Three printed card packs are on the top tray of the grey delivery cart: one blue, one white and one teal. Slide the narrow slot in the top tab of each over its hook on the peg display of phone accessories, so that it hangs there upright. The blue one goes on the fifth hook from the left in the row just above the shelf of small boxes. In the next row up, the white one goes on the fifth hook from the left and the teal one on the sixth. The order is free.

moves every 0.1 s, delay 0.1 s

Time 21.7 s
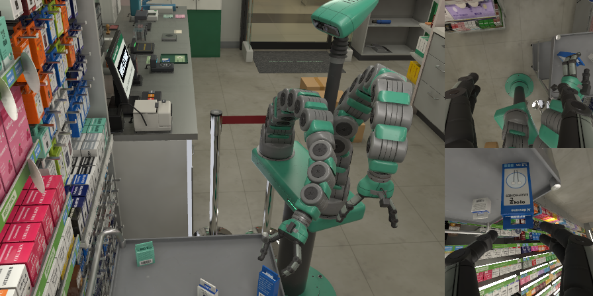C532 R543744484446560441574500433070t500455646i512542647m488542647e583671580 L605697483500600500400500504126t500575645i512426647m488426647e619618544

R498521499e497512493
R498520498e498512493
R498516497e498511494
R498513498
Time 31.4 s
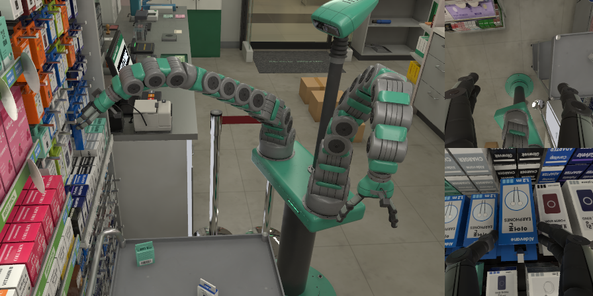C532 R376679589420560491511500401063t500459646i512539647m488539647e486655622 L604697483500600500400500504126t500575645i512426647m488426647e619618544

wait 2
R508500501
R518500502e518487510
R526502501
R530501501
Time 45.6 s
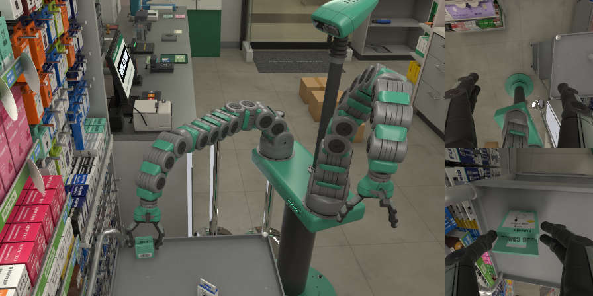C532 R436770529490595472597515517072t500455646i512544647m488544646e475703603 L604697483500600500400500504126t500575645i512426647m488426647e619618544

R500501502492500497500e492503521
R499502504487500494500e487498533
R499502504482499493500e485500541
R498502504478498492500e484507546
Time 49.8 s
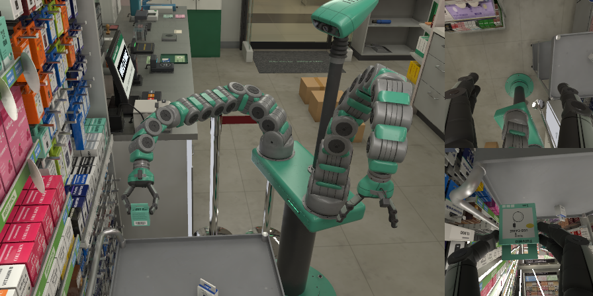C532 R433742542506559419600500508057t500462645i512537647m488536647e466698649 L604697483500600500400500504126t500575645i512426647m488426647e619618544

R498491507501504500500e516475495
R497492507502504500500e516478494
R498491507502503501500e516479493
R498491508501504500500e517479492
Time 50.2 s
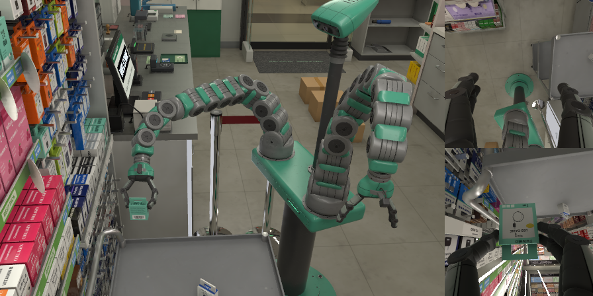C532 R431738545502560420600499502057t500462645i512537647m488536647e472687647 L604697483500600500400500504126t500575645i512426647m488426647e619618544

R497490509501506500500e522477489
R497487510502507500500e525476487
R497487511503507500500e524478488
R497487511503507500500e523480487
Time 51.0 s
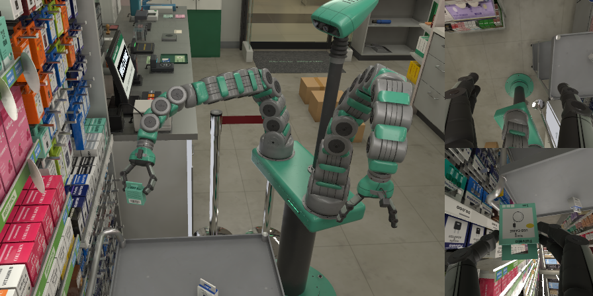C532 R428727555487564424598500483057t500462645i512537647m488536647e491669638 L604697483500600500400500504126t500575645i512426647m488426647e619618544

R492466528503520499500e534462491
R491464532503522499500e534466496
R491461534503524499500
R490461535502525500500
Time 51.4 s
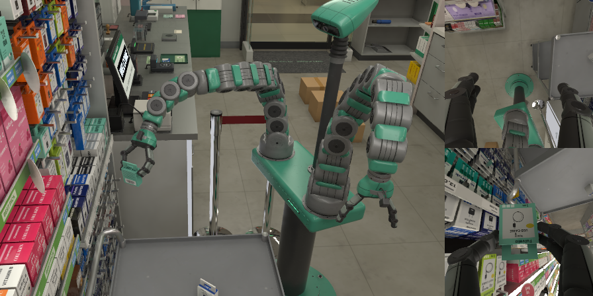C532 R423713567467566433590499456057t500462645i512537647m488536647e505654635 L604697483500600500400500504126t500575645i512426647m488426647e619618544

R488459536501525501500
R487460536500525501500
R488460535499524502500
R488461536499525503500
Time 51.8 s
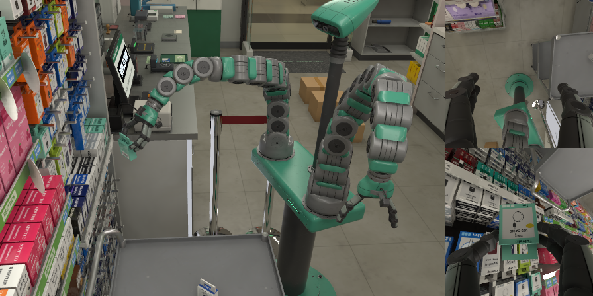C532 R418695583445567449568500426057t500462645i512537647m488536647e518646635 L605697483500600500400500504126t500575645i512426647m488426647e619618544

R488460535499525504500
R488459534498524505500
R487460535498522505500
R487460535498519505500
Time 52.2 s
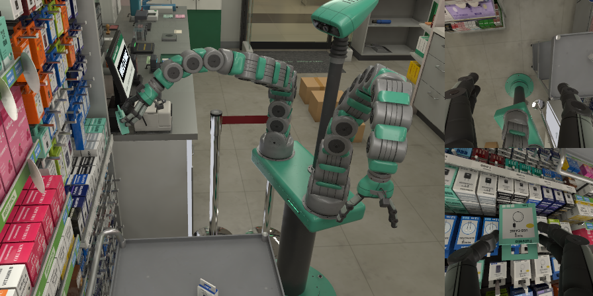C532 R413678599427562472537500407057t500462645i512537647m488536647e524643634 L604697483500600500400500504126t500575645i512426647m488426647e619618544

R485461534499516505500
R480463533499511504500
R477468527499506503500
R479479517
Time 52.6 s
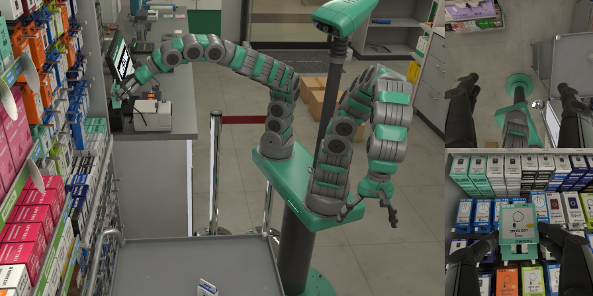C532 R405660614418557489513500401057t500462645i512537647m488536647e521638638 L604697483500600500400500504126t500575645i512426647m488426647e619618544

R483489509500501500500
R485492505
R485493505
R485495504e474501526
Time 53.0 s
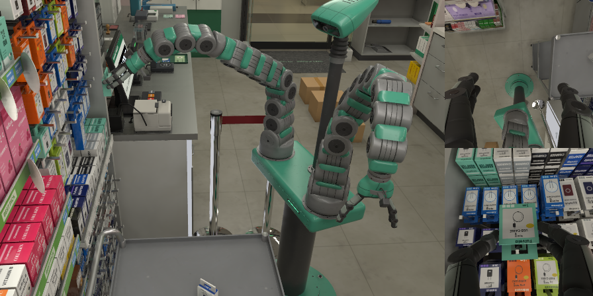C532 R397654620418556492510500400057t500462645i512537647m488536647e510635648 L604697483500600500400500504126t500575645i512426647m488426647e619618544

R487497501500499500500e475503523
R487498501500499500500e476505518
R488496500499499501500e481505511
R488499500
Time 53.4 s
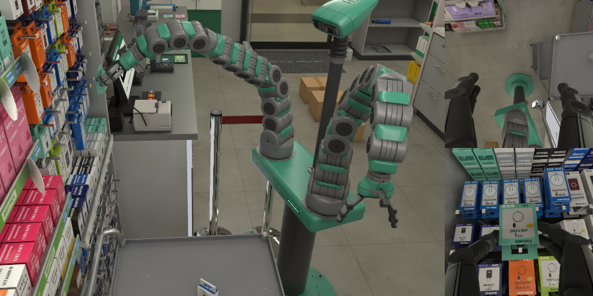C532 R392652621418556491511501401057t500462645i512537647m488536647e499637658 L604697483500600500400500504126t500575645i512426647m488426647e619618544

R491500499
R493501500
R496500499
hold
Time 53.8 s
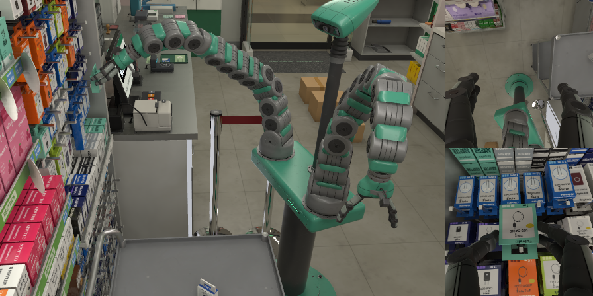C532 R387651621418556490511500401057t500462645i512537647m488536647e493638660 L604697483500600500400500504126t500575645i512426647m488426647e619618544

R499500499
hold
hold
hold
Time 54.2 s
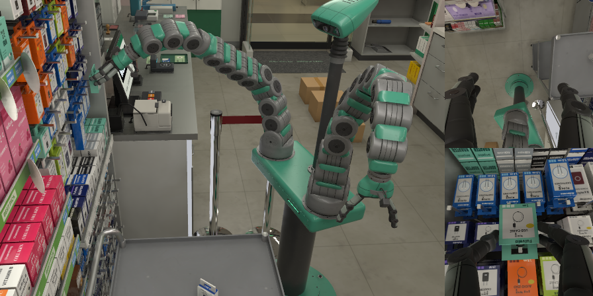C532 R387651621418556490511500401057t500462645i512537647m488536647e492638660 L604697483500600500400500504126t500575645i512426647m488426647e619618544

R497498500
R494496500
R491496499
R489496498
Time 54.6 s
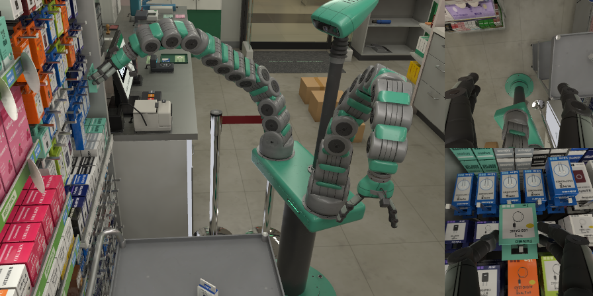C532 R385650621418556491511500401057t500462645i512537647m488536647e490639660 L604697483500600500400500504126t500575645i512426647m488426647e619618544

R486499498
R485499499
R486500499
R486501499
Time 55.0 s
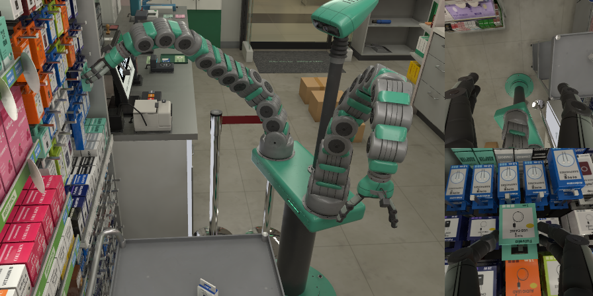C532 R379650620418556490511500401057t500462645i512537647m488536647e483641659 L604697483500600500400500504126t500575645i512426647m488426647e619618544

R489501499
R491503498
R492502499
R493504499
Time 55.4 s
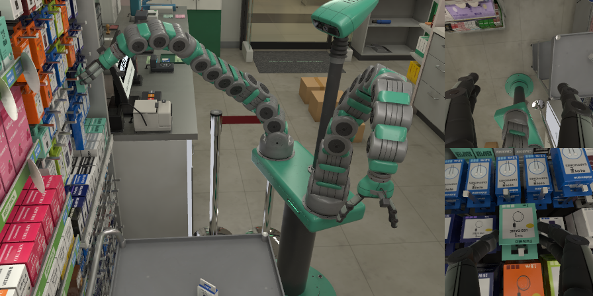C532 R374651620418556490511500401057t500462645i512537647m488536647e477644657 L604697483500600500400500504126t500575645i512426647m488426647e619618544

R494504499
R495503500
hold
R499501500500501500500
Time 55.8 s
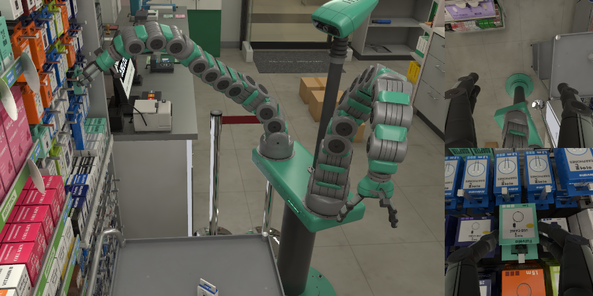C532 R372652620418556491511500401057t500462645i512537647m488536647e475646656 L604697483500600500400500504126t500575645i512426647m488426647e619618544

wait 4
Rt500504500i500496500m500496500
Rt500499500i500499500m500499500
Ri500501500m500501500
Rt500499500i500502500m500502500
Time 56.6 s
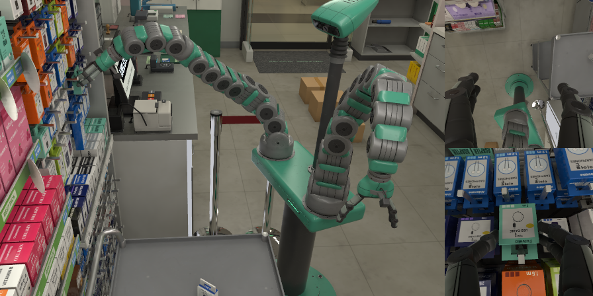C532 R372652620417556491510500401059t500461646i512537647m488537647e475646655 L604697483500600500400500504126t500575645i512426647m488426647e619618544

Rt500499500i500503500m500503500
Rt500498500i500503500m500503500
hold
Ri500501500
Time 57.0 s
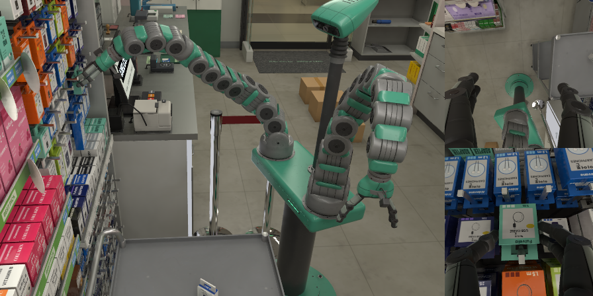C532 R372653620417556491510500401063t500459645i512540647m488540647e475646655 L604697483500600500400500504126t500575645i512426647m488426647e619618544

hold
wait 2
Re506492498
Re511487496
Re511487495
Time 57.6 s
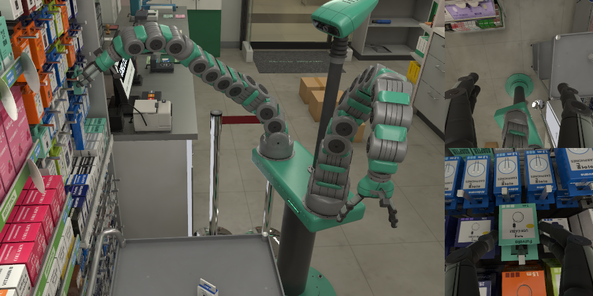C532 R371652620417556491510500401065t500459645i512540647m488540647e476645655 L604697483500600500400500504126t500575645i512426647m488426647e619618544

Re509489495
Re507491496
Re506493496
Re505494496
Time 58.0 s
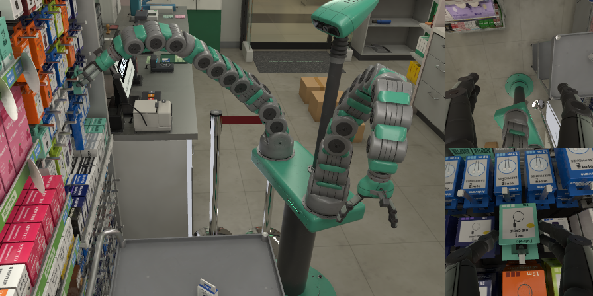C532 R371653620418556491511500401065t500459645i512540647m488540647e480640653 L604697483500600500400500504126t500575645i512426647m488426647e619618544

hold
Re504495497
hold
Re504496496
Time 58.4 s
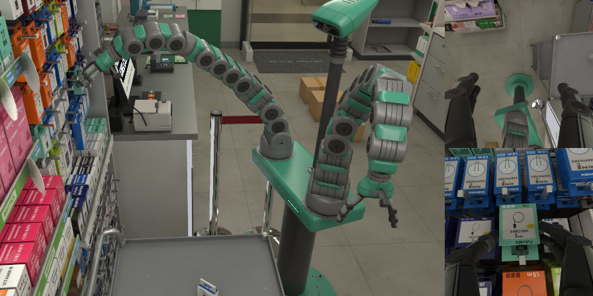C532 R371653620417556491510500401065t500459645i512540647m488540647e482638651 L604697483500600500400500504126t500575645i512426647m488426647e619618544

hold
hold
Re502497497
hold
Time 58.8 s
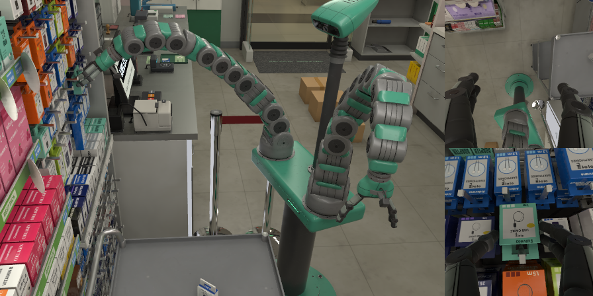C532 R371652620417556491510500401065t500459645i512540647m488540647e483637651 L604697483500600500400500504126t500575645i512426647m488426647e619618544

hold
hold
Re502499496
hold
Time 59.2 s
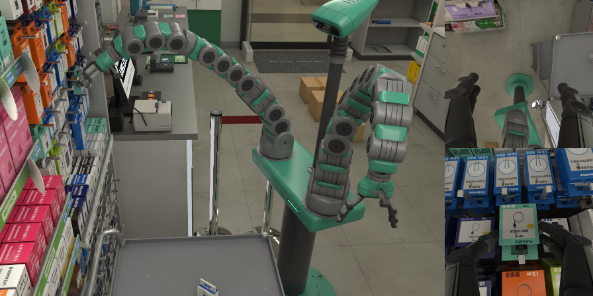C532 R372652620417556491510500401065t500459645i512540647m488540647e483636650 L604697483500600500400500504126t500575645i512426647m488426647e619618544

hold
R500500500
Re501502496
R500499500
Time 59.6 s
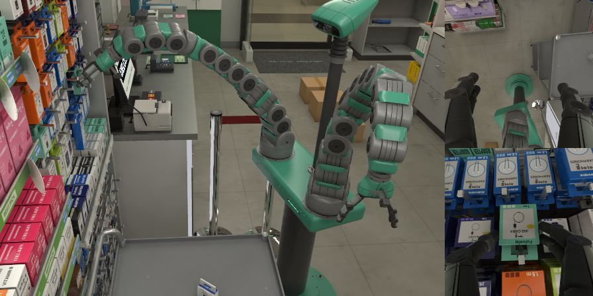C532 R372653620417556491510500401065t500459645i512540647m488540647e484636649 L604697483500600500400500504126t500575645i512426647m488426647e619618544

Re500503495
R500500501501500500500
Re500504495
R500500500
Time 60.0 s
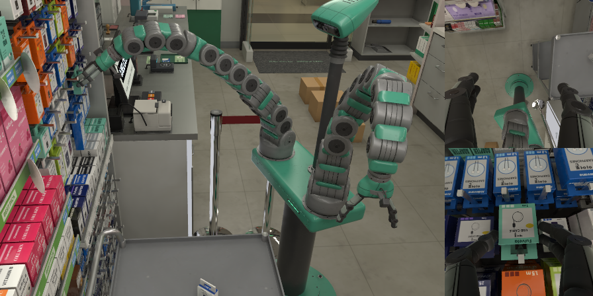C532 R372652620418556491511500401065t500459645i512540647m488540647e484637648 L604697483500600500400500504126t500575645i512426647m488426647e619618544

Re500506494
Re500507492
R505501500
R513502501
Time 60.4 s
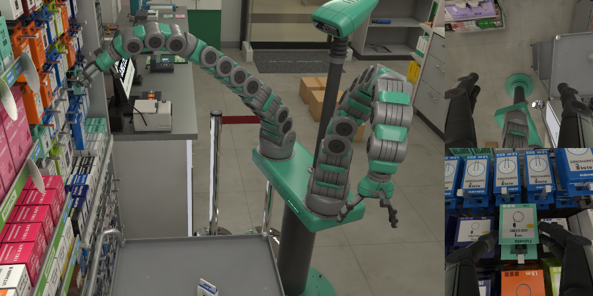C532 R372652620417556491511500401065t500459645i512540647m488540647e484639645 L604697483500600500400500504126t500575645i512426647m488426647e619618544

R523500501
R530500500
R534501500
R537506496
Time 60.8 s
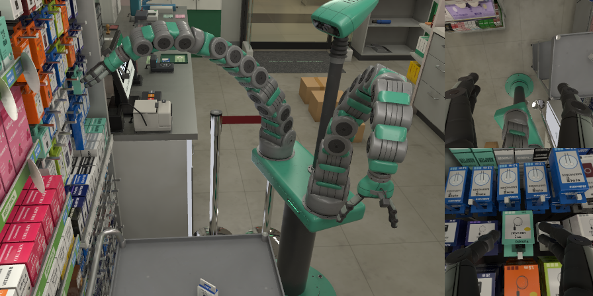C532 R381653620417555492510500401065t500459645i512540647m488540647e494631652 L604697483500600500400500504126t500575645i512426647m488426647e619618544

R544512488
R545517479500499499500
R540523470500497499500
R535527464499496499500e522501489
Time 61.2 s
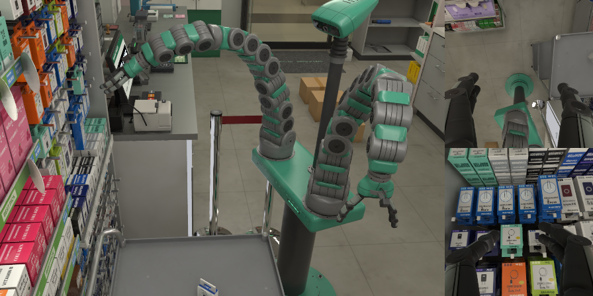C532 R399657615417555491511501401065t500459645i512540647m488540647e510623656 L604697483500600500400500504126t500575645i512426647m488426647e619618544

R532529460499495499500
R531529460500493498500
R531528461500492498500
R531529460500490499500
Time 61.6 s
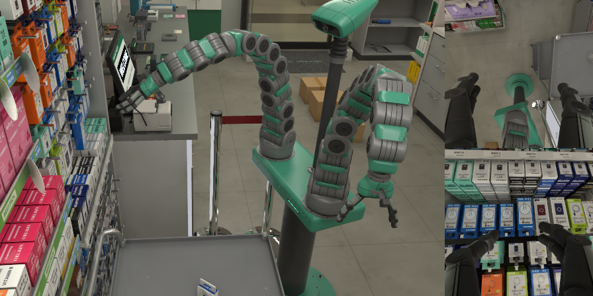C532 R414670599418555485518500402065t500459645i512540647m488540647e519624649 L604697483500600500400500504126t500575645i512426647m488426647e619618544

R531528461500490500500
R530529462500490499500
R530528461500489499500
R531528460499489499500
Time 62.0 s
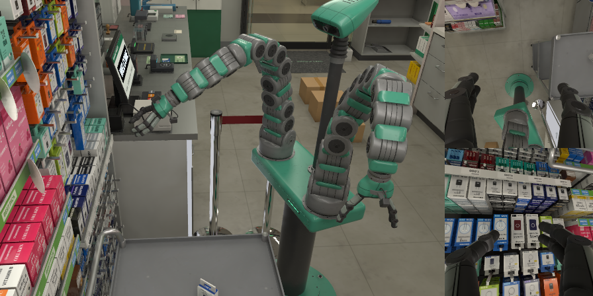C532 R427683581421555475531501405065t500459645i512540647m488540647e527628641 L604697483500600500400500504126t500575645i512426647m488426647e619618544

R531529461500490499500
R530528461500490500500
R531528460500489500500
R531529461500489499500
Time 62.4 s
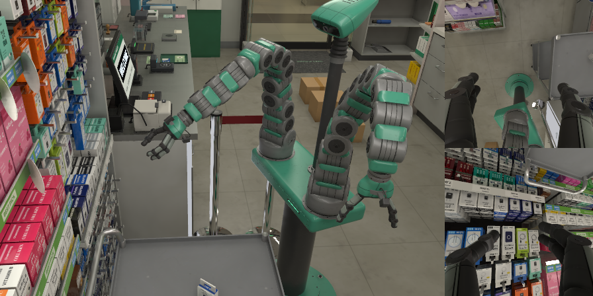C532 R441695564425555463545501411065t500459645i512540647m488540647e534633632 L604697483500600500400500504126t500575645i512426647m488426647e619618544

R531529461499490499500
R530530462500490499500
R530530460500489499500
R530529461500489500500
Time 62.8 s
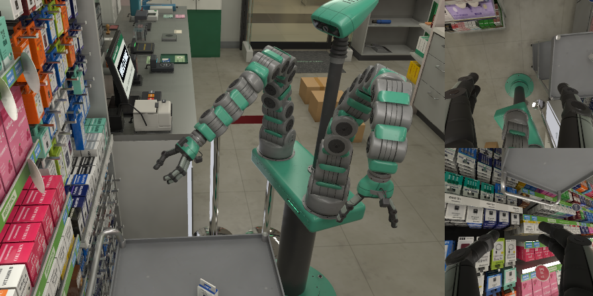C532 R455708547432556452558501418065t500459645i512540647m488540647e540640622 L604697483500600500400500504126t500575645i512426647m488426647e619618544

R530528461500489500500
R531528460499490499500
R530529460499490500500
R530529460500490500500
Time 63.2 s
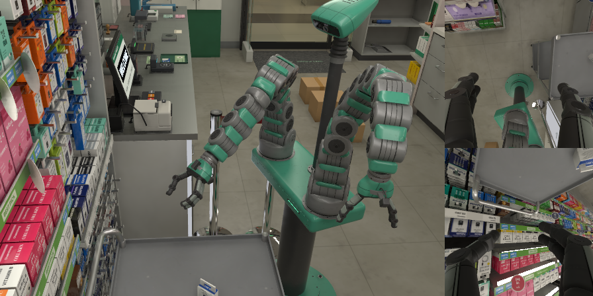C532 R469721529440556443569500428065t500459645i512540647m488540647e545649611 L604697483500600500400500504126t500575645i512426647m488426647e619618544

R530529461500490500500
R530530462500492500500
R530532462500493499500
R529532462499495499500
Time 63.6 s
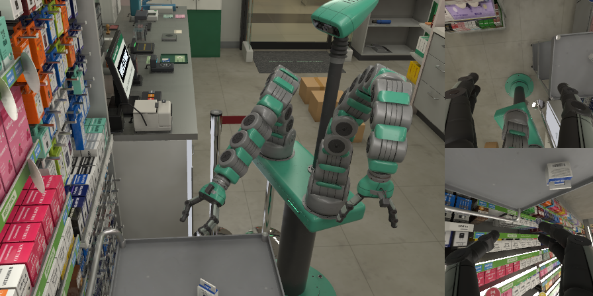C532 R482734512448556436578501438065t500459645i512540647m488540647e550660600 L604697483500600500400500504126t500575645i512426647m488426647e619618544

R528533464499496500500
R525535470
R520532475
R514529483
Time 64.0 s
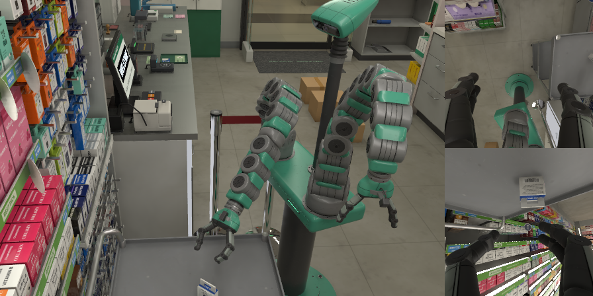C532 R495748497452556433582501442065t500459645i512540647m488540647e555675590 L604697483500600500400500504126t500575645i512426647m488426647e619618544

R511523488
R505515494
R502506498
R501501499
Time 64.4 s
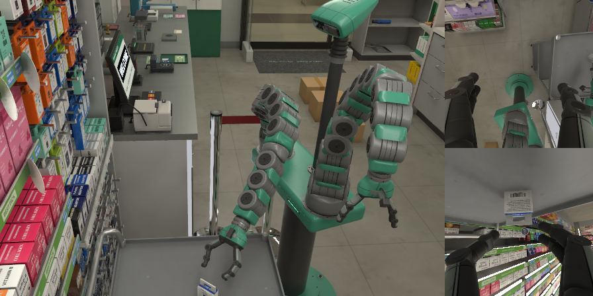C532 R499759491452556433581500442065t500459645i512540647m488540647e556686587 L604697483500600500400500504126t500575645i512426647m488426647e619618544

hold
R500500500
hold
hold
R497506497t500496500i500504500m500504500
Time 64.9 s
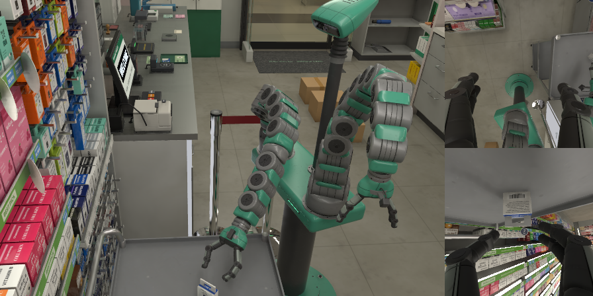C532 R500759491452556432582500442065t500459645i512540647m488540647e556687587 L604697483500600500400500504126t500575645i512426647m488426647e619618544

R494512494
R493517493t500497500m500503500e485514494
R493521492e484516493
R494520492
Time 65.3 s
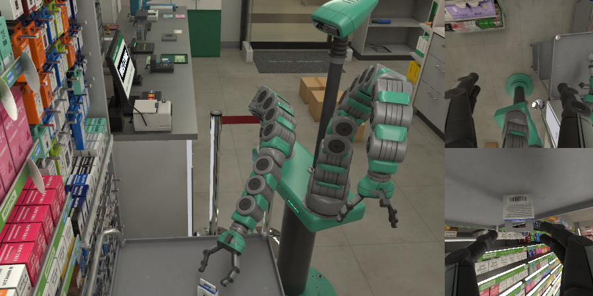C532 R498764489452556433581500442071t500455645i512543647m488544647e552691585 L605697483500600500400500504126t500575645i512426647m488426647e619618544

R495518493
R496516495e489513496
R496512496
R498507498
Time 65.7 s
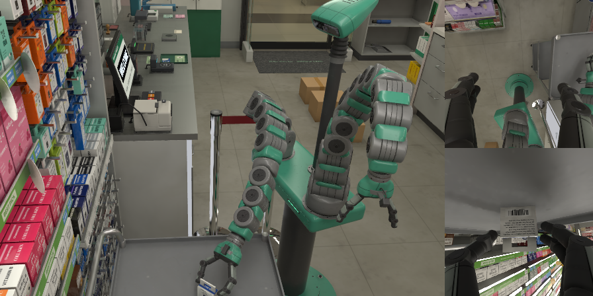C532 R495772486452556432582500442071t500455645i512544647m488544647e546699583 L605697483500600500400500504126t500575645i512426647m488426647e619618544

R500503499
hold
hold
hold
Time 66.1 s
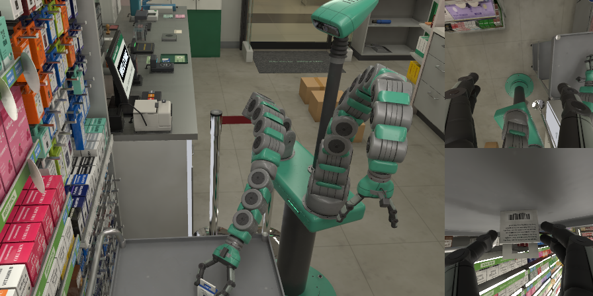C532 R495774485452556432582500442071t500455645i512544647m488544647e544700583 L604697483500600500400500504126t500575645i512426647m488426647e619618544

Rt500505500i500495500m500495500
hold
Rt500505500i500495500m500495500
Rt500505500i500495500m500495500
Rt500505500i500495500m500495500
Rt500505500i500495500m500495500
Rt500502500i500499500m500499500
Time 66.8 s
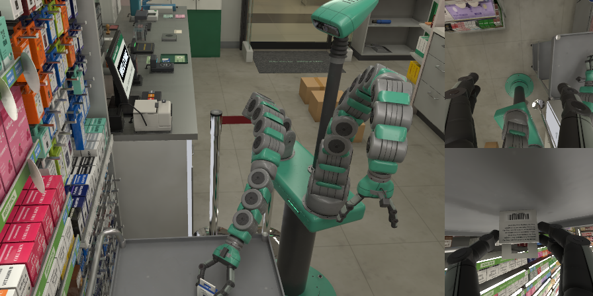C532 R495774485452556432582500442059t500461646i512537647m488537647e544700583 L604697483500600500400500504126t500575645i512426647m488426647e619618544

Rt500505499i500497499m500497499
Rt500509498i500494499m500494499
Ri500493499m500493499
Rt500510498i500492499m500492499
Rt500509499
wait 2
R500491500
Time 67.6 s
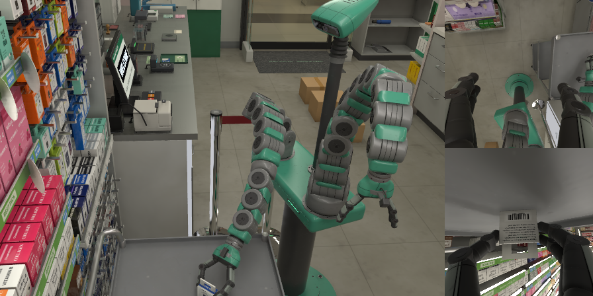C532 R495774485452556432582500442057t500463645i512537646m488537646e544700583 L604697483500600500400500504126t500575645i512426647m488426647e619618544

R499480501
R496467504
R491457509
R487454517500501500500
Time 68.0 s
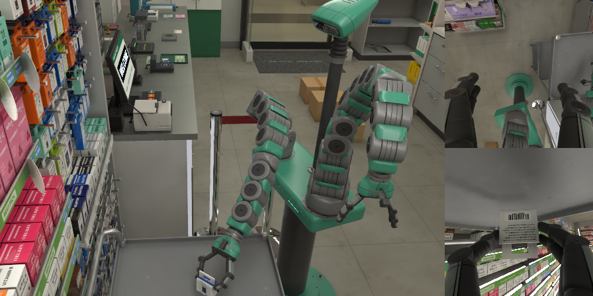C532 R493763486452556432582500442057t500463645i512537646m488537646e547693583 L604697483500600500400500504126t500575645i512426647m488426647e619618544

R482457526501502500500
R477460531500504500500
R474467535500506500500
R473466535500507500500
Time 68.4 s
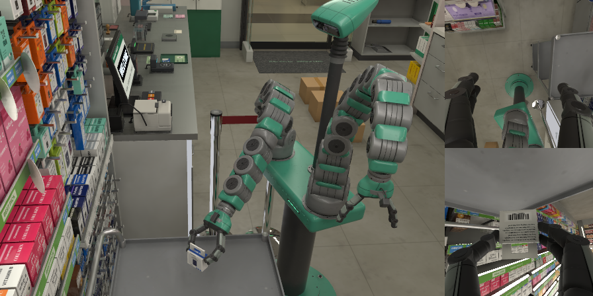C532 R485745498450555434580500439057t500463645i512537646m488537646e547674589 L604697483500600500400500504126t500575645i512426647m488426647e619618544

R471468537500509500500
R471466536500510501500
R472467535500511501500
R471468536500511501500
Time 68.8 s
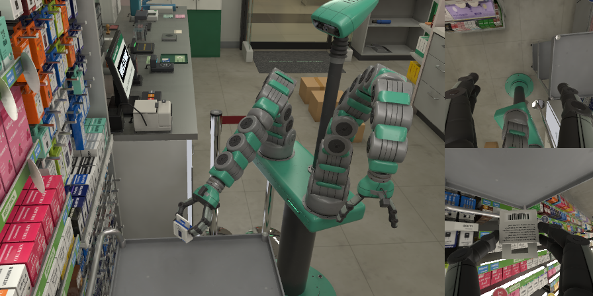C532 R473730514442555440571499430057t500463645i512537646m488537646e545660599 L604697483500600500400500504126t500575645i512426647m488426647e619618544

R471467537500511501500
R471467537500512501500e490476521
R471467536500512501500
R470466536500512502500
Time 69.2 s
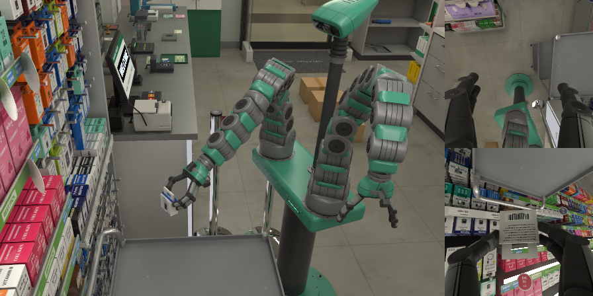C532 R460716530433554450559499420057t500463645i512537646m488537646e542650608 L604697483500600500400500504126t500575645i512426647m488426647e619618544

R471466536500511502500
R470466536500512501500
R470467536500512501500
R471467537500512502500
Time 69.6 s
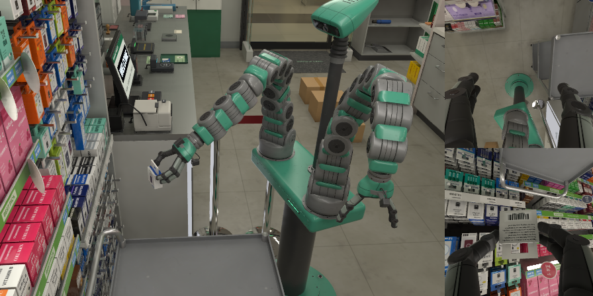C532 R448701546425553461546499411057t500463645i512537646m488537646e537641618 L604697483500600500400500504126t500575645i512426647m488426647e619618544

R471467537500511502500
R471466536500511501500
R470466536500512501500
R470465536500512502500
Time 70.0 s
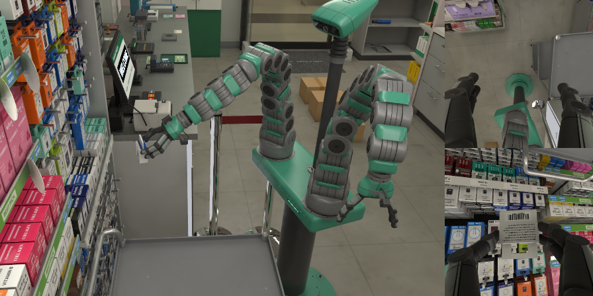C532 R435687562419552473531499405057t500463645i512537646m488537646e532634626 L604697483500600500400500504126t500575645i512426647m488426647e619618544

R471466537500511502500
R472466537500510502500
R471466536500509502500
R471467536501508501500
